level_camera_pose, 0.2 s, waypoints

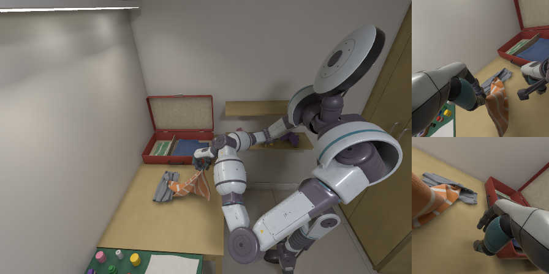R -71 960 1031, 0 100 0, -90 -1 43, 34, tips 21 31 153, 30 85 155, 6 86 155. L -68 767 826, -13 99 4, 96 14 -25, 0, tips 21 -49 153, 30 -60 154, 6 -63 154. Base. Camera 1056, -3 56 83, 100 6 0
R482740508500600500410499543034t500500500i500500500m500500500 L483692457487599504596514475000t500500500i500500500m500500500 B500500500

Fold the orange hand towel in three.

R482740508499600500410499543034i500501500 L483691457487599504596514474000t504472488i498516493m501508496
